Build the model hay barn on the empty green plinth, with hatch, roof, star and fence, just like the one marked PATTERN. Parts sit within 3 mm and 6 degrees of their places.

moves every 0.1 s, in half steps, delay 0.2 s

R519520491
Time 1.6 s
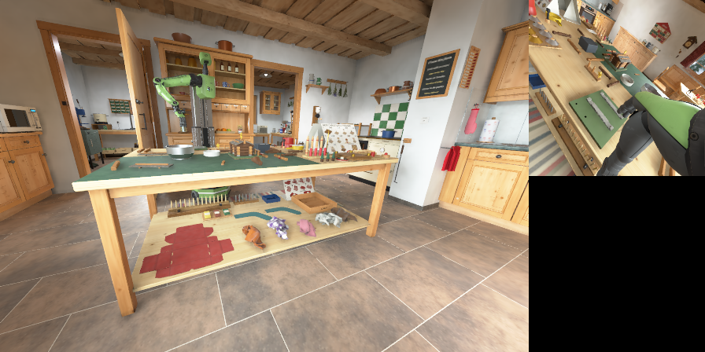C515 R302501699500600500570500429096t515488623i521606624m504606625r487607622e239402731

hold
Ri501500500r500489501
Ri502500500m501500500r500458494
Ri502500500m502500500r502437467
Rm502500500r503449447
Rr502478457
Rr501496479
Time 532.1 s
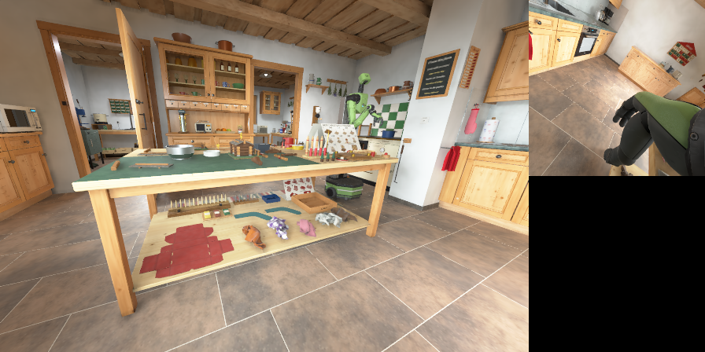C515 R817488757501600498544498410050t515515624i523579626m506579625r490540566e781492825

B537500503
B543501502
B548501501
B552501500
B556500498
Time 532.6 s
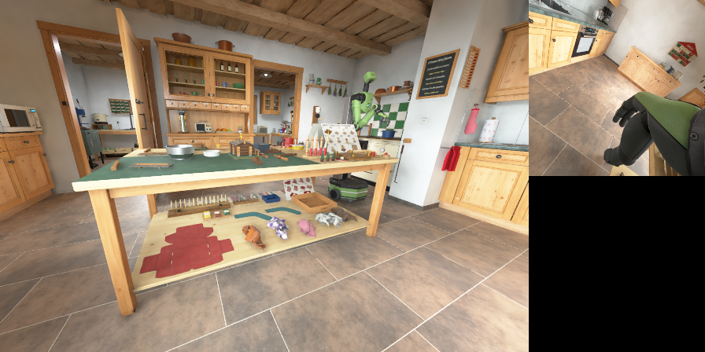C515 R826488740501600498544498410050t515515624i523579626m506579625r490540566e788492809

B560500498
B563500498
B566501499
B569500497
B572500496
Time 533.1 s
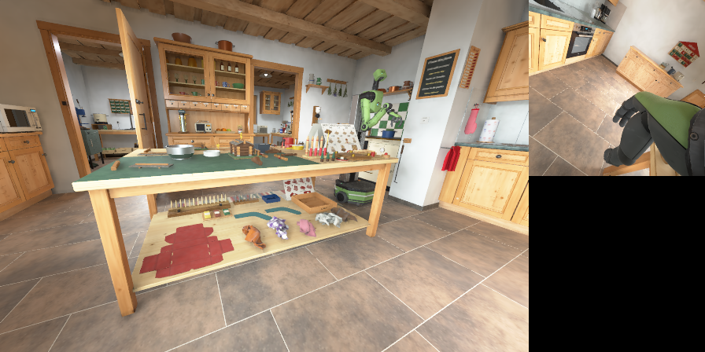C515 R838488712501600498543498410050t515515624i523579626m506579625r490540566e801492782

B574500496
B575500498
B577500496
B577500496
B578500496
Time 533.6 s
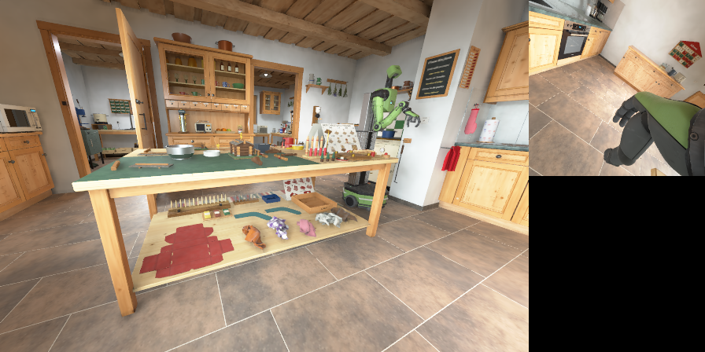C515 R854488678501600498542498410050t515515624i523579626m506579625r490540566e817492748

B577500497
B577500497
B576500496
B574500496
B572500497
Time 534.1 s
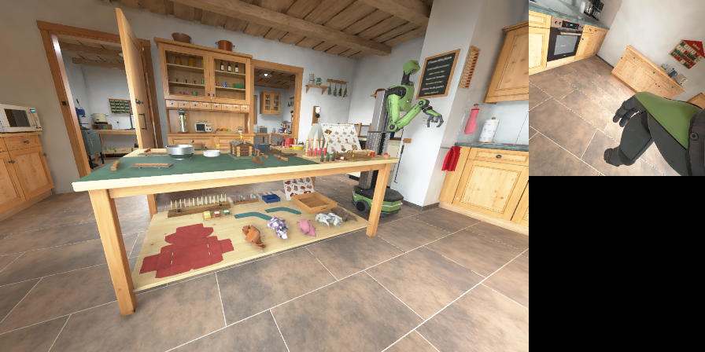C515 R870488641501600498542498409050t515515624i523579626m506579625r490540566e833492712

B571500497
B568500497
B565500497
B561500497
B557500497
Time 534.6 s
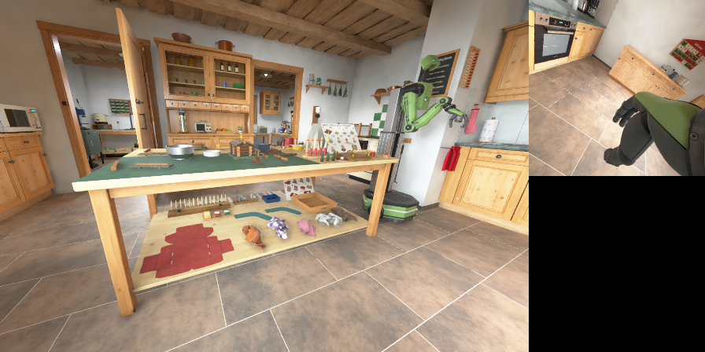C515 R885488604501600498540498409050t515515624i523579626m506579625r490540566e851492672

B553500498
B549500498
B545500498
B540500498
B535500499
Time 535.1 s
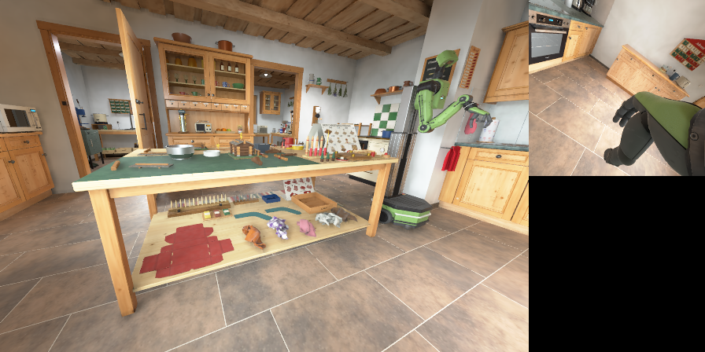C515 R895488579501600498540498408050t515515624i523579626m506579625r490540566e861492647

B529500499
B524500499
B518500499
B512500500
B506500500
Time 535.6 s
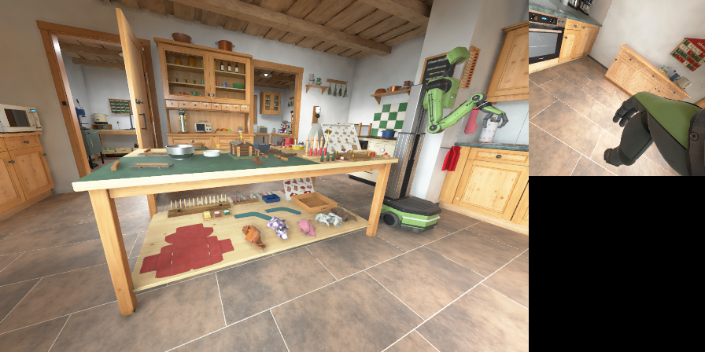C515 R900488565501600498539498408050t515515624i523579626m506579625r490540566e867492634

hold
hold
hold
B503500497
B508500493
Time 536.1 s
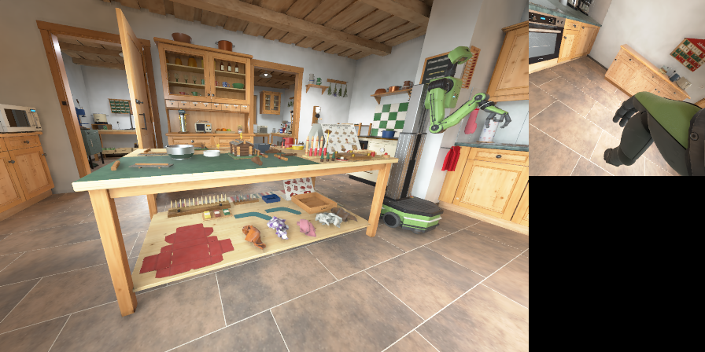C515 R901488564501600498539498408050t515515624i523579626m506579625r490540566e868492632

B513500487
B518500481
B524499475
B530499470
B535499466
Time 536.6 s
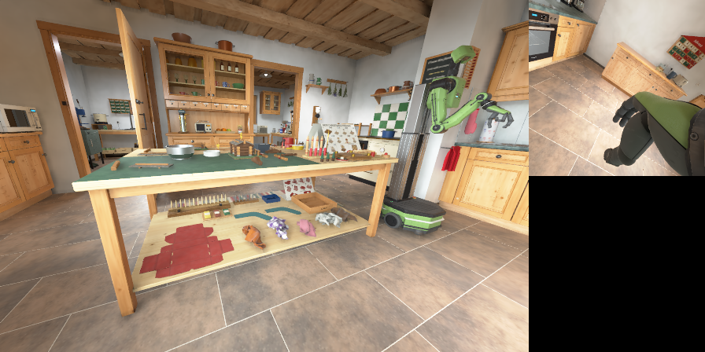C515 R898488558501600498535498407050t515515624i523579626m506579625r490540566e868492629

R499502497 B540499461
B544498455
B548498451
B553497448
B557497444
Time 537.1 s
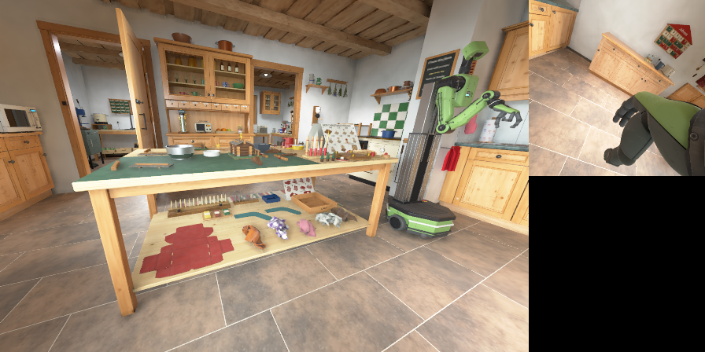C515 R887488540500600498522498402050t515515624i523579626m506579625r490540566e867492614

B561497440
B564496437
R498500499 B567496432
B569495431
B572495429
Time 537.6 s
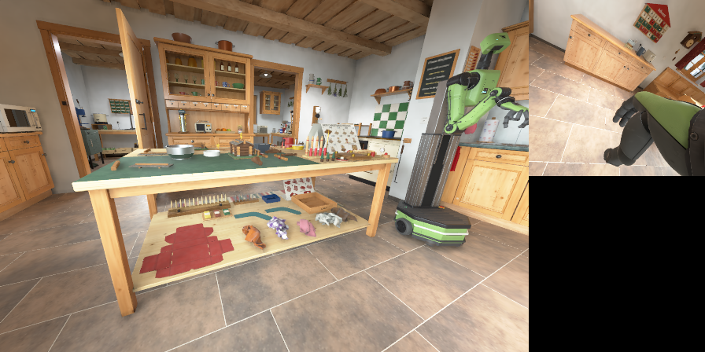C515 R865488514500600498500498400050t515515624i523579625m506579625r490540566e863492592

B574495428
B575495427
B576494424
B577494423
B578494424
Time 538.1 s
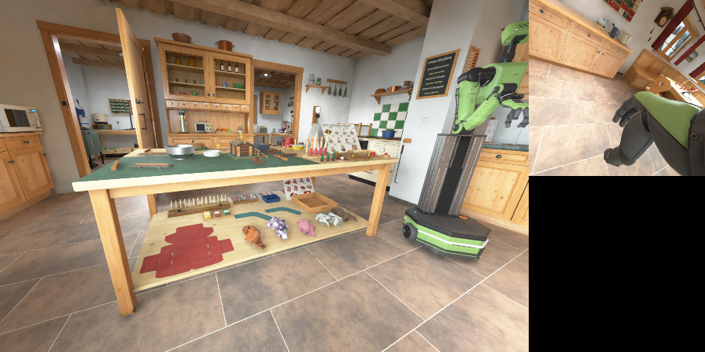C515 R833488490499600498474498404050t515515624i523579626m506579625r490540566e850492567

B577494425
B576494425
B575494426
B575494427
B573495429
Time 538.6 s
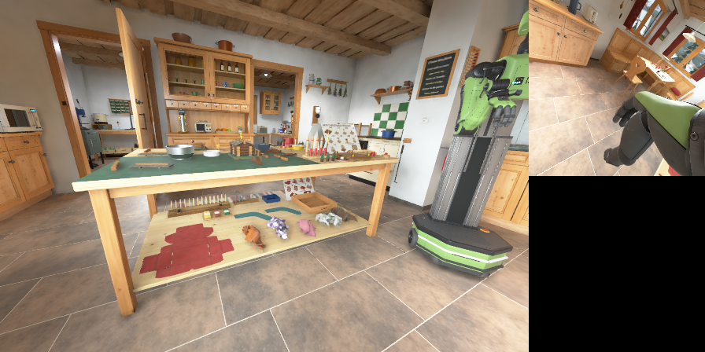C515 R792488476499600498448498415050t515515624i523579626m506579625r490540566e831492544

B571495431
B568495433
B566495435
B562496440
B559496444
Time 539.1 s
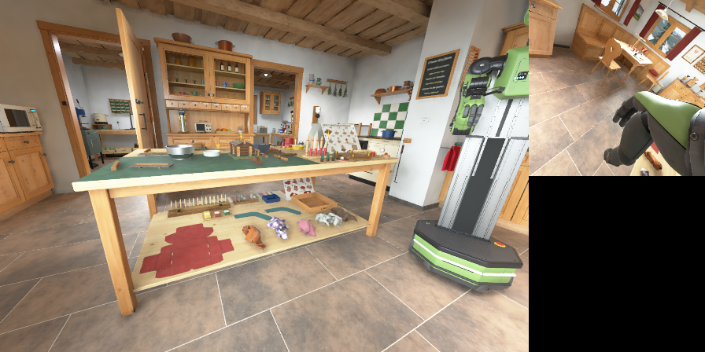C515 R748488473499600499426498433050t515515624i523579626m506579625r490540566e802492526

B555497448
B551497451
B546497456
B542498461
B537498468
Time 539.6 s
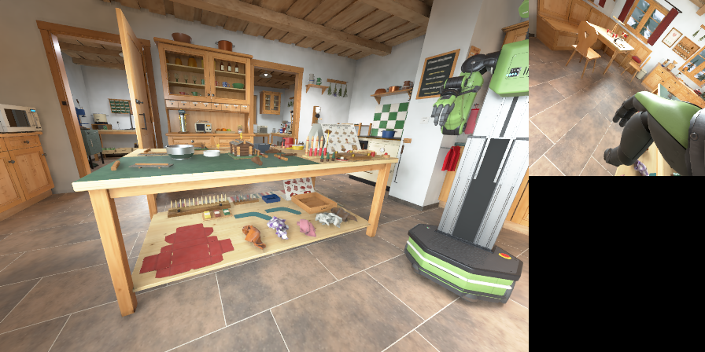C515 R718488479498600499414498450050t515515624i523579626m506579625r490540566e782492520

B532499472
B527499477
R503498499 B521499483
B516499487
B510499492
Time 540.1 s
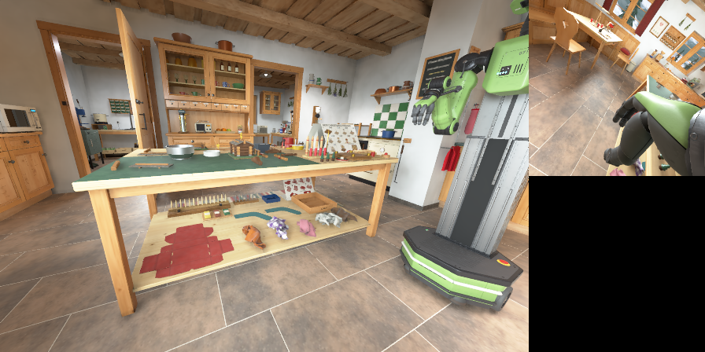C515 R703488484498600499409498459050t515515624i523579626m506579625r490540566e771492519

B505499496
hold
hold
hold
hold
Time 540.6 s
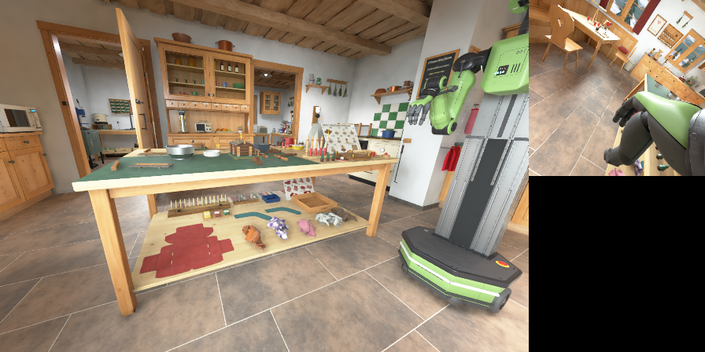C515 R700488484498600499408498460050t515515624i523579626m506579625r490540566e767492517

hold
hold
hold
hold
hold
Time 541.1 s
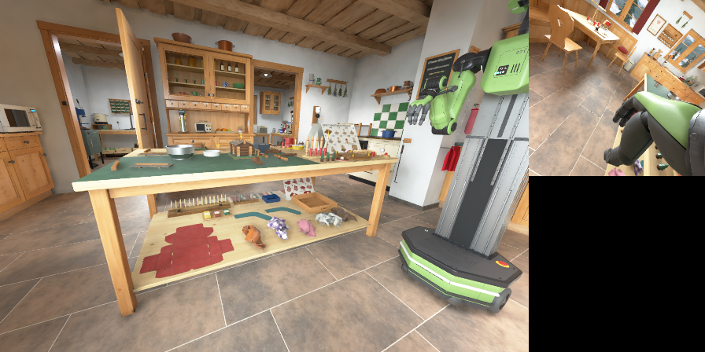C515 R700488485498600499408498461050t515515624i523579626m506579625r490540566e768492518

B501500500
B503500500
B508500500
B513500501
B518500503
B523500504
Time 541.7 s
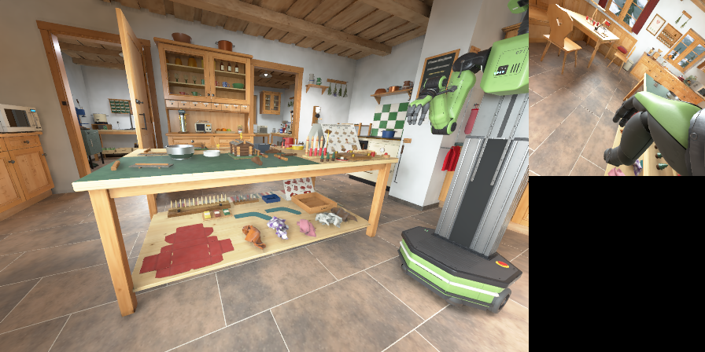C515 R699488485498600499408498461050t515515624i523579626m506579625r490540566e766492518

B528500503
B533501505
B538501505
B542501504
B546501502
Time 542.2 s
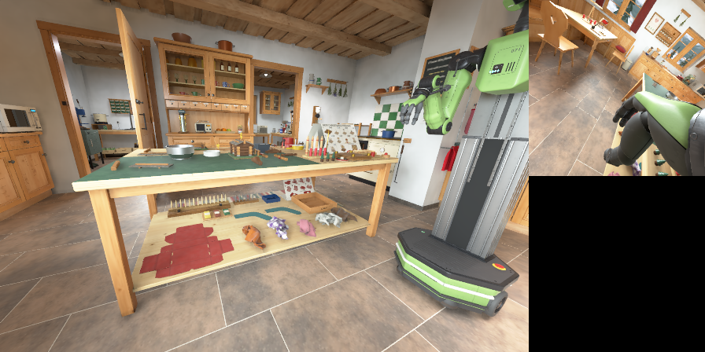C515 R685488481498600499407498462050t515515624i523579626m506579625r490540566e751492512

B550501501
B555501500
B558501498
B561501497
B564501496
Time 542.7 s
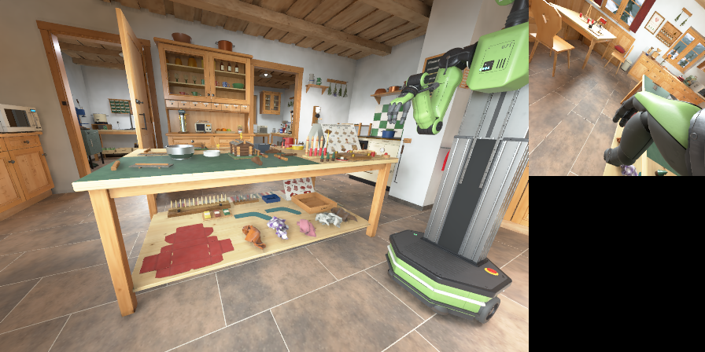C515 R661488472498600499407498463050t515515624i523579625m506579625r490540566e726492502

B568501496
B570501494
B572501493
B573500493
B575500492
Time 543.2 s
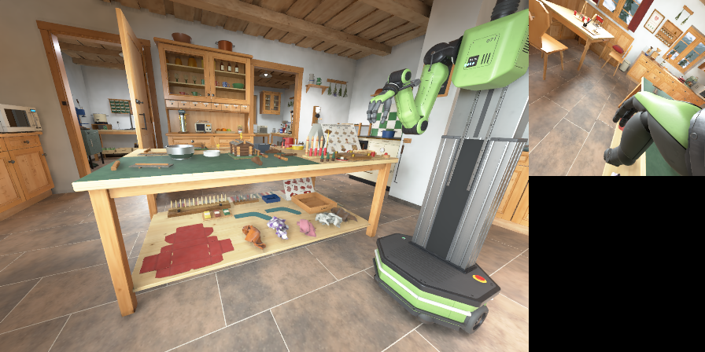C515 R628488460498600499407498464050t515515624i523579626m506579625r490540566e694492489

B577500493
B578500494
B578500494
B578500494
B578500493
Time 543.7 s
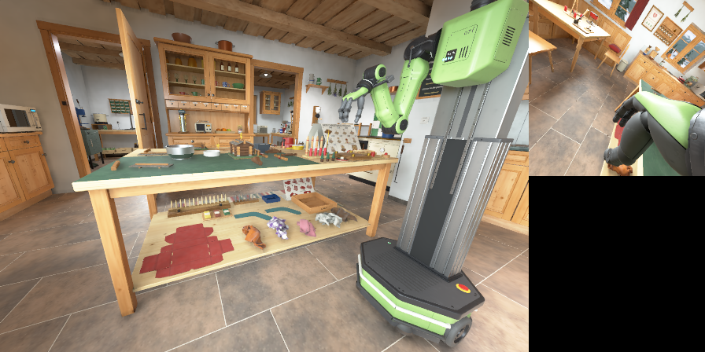C515 R594488450498600499406498466050t515515624i523579626m506579625r490540566e664492479

B577500493
B576500494
B576500494
B574500494
B572500494
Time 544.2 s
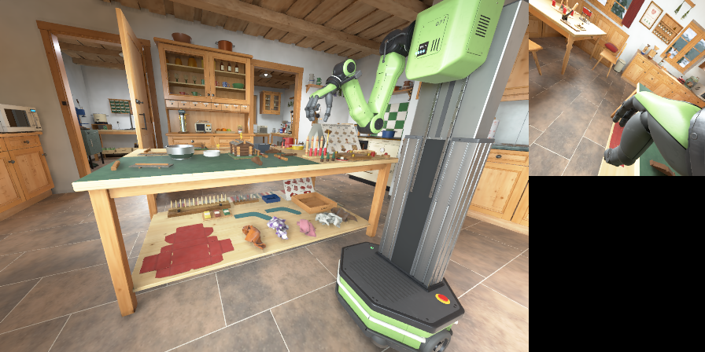C515 R556488438498600499405498467050t515515624i523579626m506579625r490540566e626492466

B569500494
B567500494
B565500495
B562500495
B558500495
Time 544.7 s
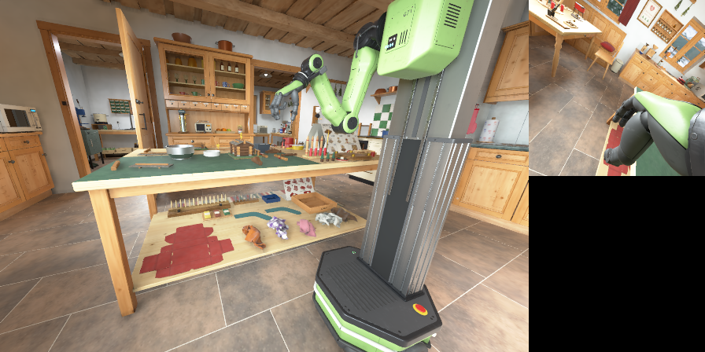C515 R518488428498600499405498469050t515515624i523579626m506579625r490540566e585492453

B554500496
B551500496
B547500496
B542500496
B538500497
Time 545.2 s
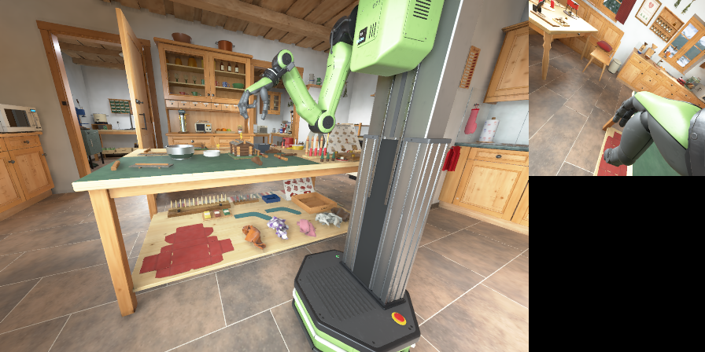C515 R490488421498600499404498471050t515515624i523579626m506579625r490540566e559492446

B534500498
B529500498
B523500498
B519500499
B514500500
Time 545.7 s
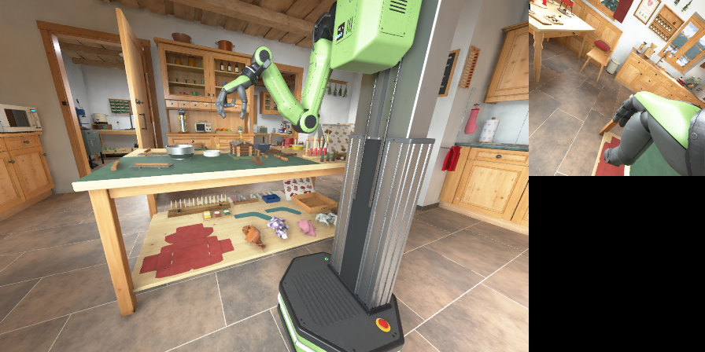C515 R474488417498600499404498472050t515515624i523579626m506579625r490540566e545492442

B508500500
B503500501
hold
hold
hold
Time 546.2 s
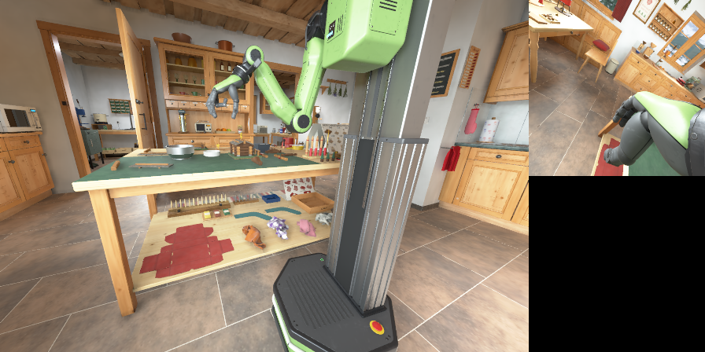C515 R468488416498600499404498472050t515515624i523579626m506579625r490540566e539492440

hold
hold
hold
hold
B500500496
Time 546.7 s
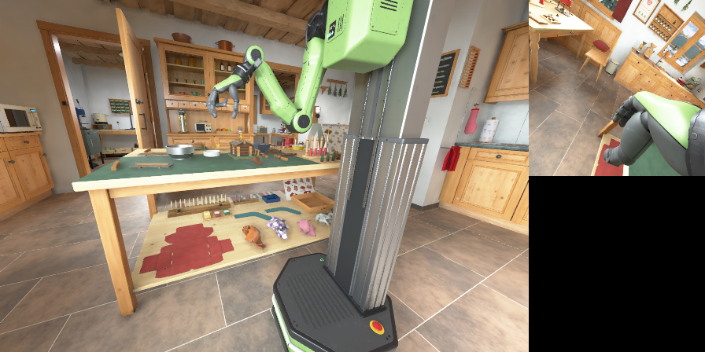C515 R468488415498600499404498472050t515515624i523579626m506579625r490540566e539492440

B500500486
B500500471
R501500503 B500500455
B500500442
B500500433
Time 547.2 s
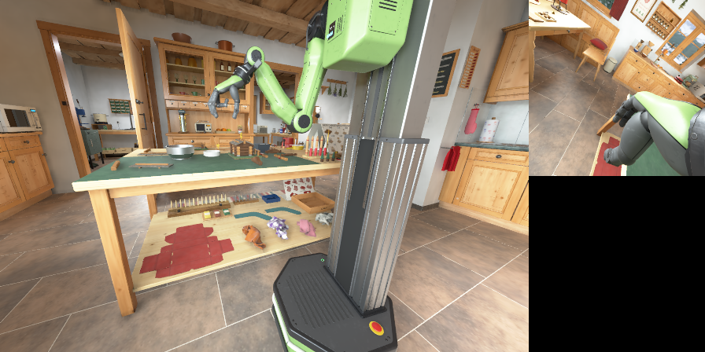C515 R468488420498600499403498476050t515515624i523579626m506579625r490540566e541492442

B500500428
B500500426
B500500426
B500500432
B500500440
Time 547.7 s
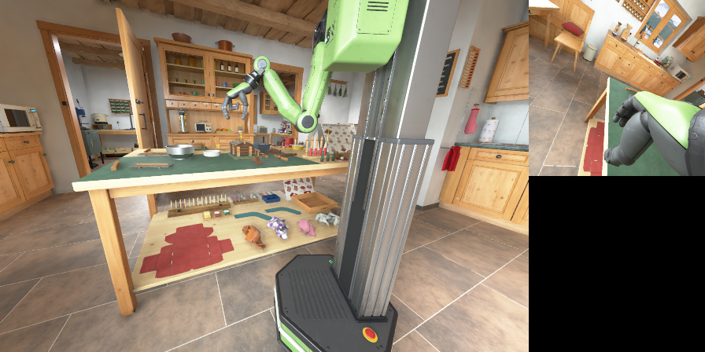C515 R475488451498600500400498502050t515515624i523579626m506579625r490540566e552492454

B500500452
B500500465
B500500481
R498500499
hold
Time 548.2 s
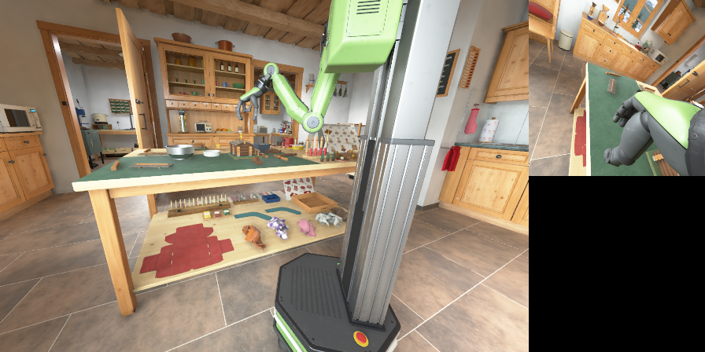C515 R484488469498600500402498519050t515515624i523579626m506579625r490540566e559492458

hold
hold
hold
hold
R500504500
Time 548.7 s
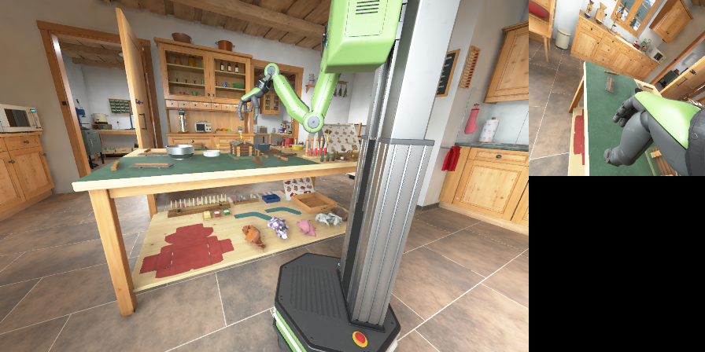C515 R484488470498600500402498520050t515515624i523579626m506579625r490540566e559492458

R500510500e500510500
R500510500e498512499
hold
hold
hold
R499506502498504499500
